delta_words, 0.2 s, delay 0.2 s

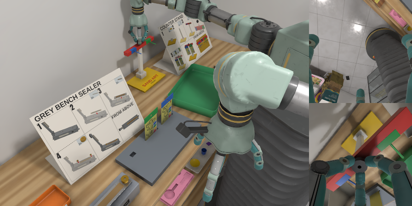R -89 650 1243, 0 100 0, 92 0 -40, 21, tips 0 -19 146, 15 8 146, -16 9 146. L 139 479 338, 0 100 0, -51 0 86, 142, tips 0 82 147, 71 -41 147, -71 -41 147. Base. Camera 892, -1 66 75, 100 1 0

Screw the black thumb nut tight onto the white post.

R down 1 near 1 cw 47 close 15t500516492i485489491m514489492 L away 1 tipaway 0 B500500500
